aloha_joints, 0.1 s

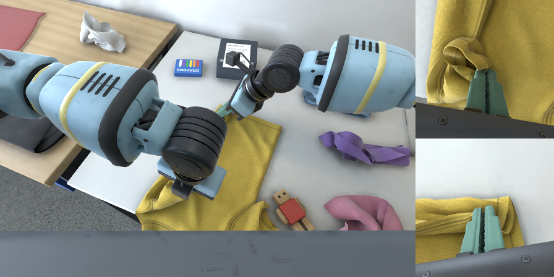R joints 112 33 -98 96 87 -46 -3, 556 -41 809, 17 51 -84, 92 -40 -5, 3. L joints 117 15 -101 123 81 -89 83, 340 40 816, 4 12 -99, -42 -90 -13, 2. Torso joints 365. Base. Head 0 58. Camera 197 0 1251, 52 0 -85, 0 -100 0
[2.038, 0.269, -1.762, 2.145, 1.408, -1.558, 1.455, 0.02, 1.950, 0.570, -1.705, 1.675, 1.511, -0.805, -0.058, 0.03, 0.365, 0.000, 0.000, 0.000, -0.001, 1.020]

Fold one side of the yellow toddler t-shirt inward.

[2.026, 0.266, -1.773, 2.138, 1.391, -1.552, 1.454, 0.01, 1.939, 0.573, -1.706, 1.674, 1.502, -0.794, -0.059, 0.02, 0.365, 0.000, 0.000, 0.000, -0.002, 1.019]
